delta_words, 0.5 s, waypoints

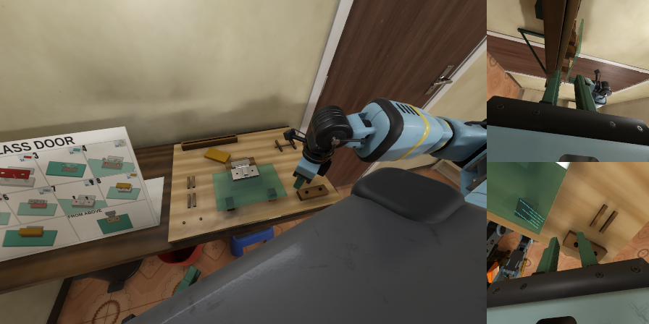R 177 415 296, -4 100 5, 57 -2 82, 30. L -122 478 63, 40 0 92, -1 -100 0, 24. Base. Head -27 48. Camera 1365, 0 74 67, 100 0 0

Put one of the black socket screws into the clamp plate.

R right 34 down 14 near 10 tipnear 3 ccw 8 tipright 2 L right 0 B500500500 E501500
